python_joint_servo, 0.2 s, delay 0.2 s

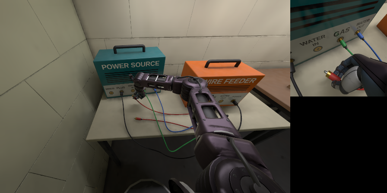R joints 84 39 -94 79 72 -70 127, 613 -175 885, 18 55 -82, 28 -82 -49, 10, tips 12 28 104, 19 51 105, 5 51 105, -8 35 48, -18 35 43. Torso joints 634. Base. Head -24 43. Camera 127 -36 1361, 67 -30 -68, -41 -91 0
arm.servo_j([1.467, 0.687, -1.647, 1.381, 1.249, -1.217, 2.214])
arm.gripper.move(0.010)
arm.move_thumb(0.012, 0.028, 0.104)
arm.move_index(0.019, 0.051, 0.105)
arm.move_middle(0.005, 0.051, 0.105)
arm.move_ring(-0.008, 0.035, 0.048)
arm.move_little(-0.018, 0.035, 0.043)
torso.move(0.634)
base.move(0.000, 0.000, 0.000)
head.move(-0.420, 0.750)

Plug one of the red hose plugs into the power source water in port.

arm.servo_j([1.381, 0.624, -1.564, 1.204, 1.267, -1.142, 2.527])
arm.gripper.move(0.000)
arm.move_thumb(0.015, 0.047, 0.096)
arm.move_index(0.018, 0.040, 0.101)
arm.move_middle(0.005, 0.043, 0.101)
arm.move_ring(-0.009, 0.035, 0.048)
torso.move(0.636)
head.move(-0.420, 0.753)
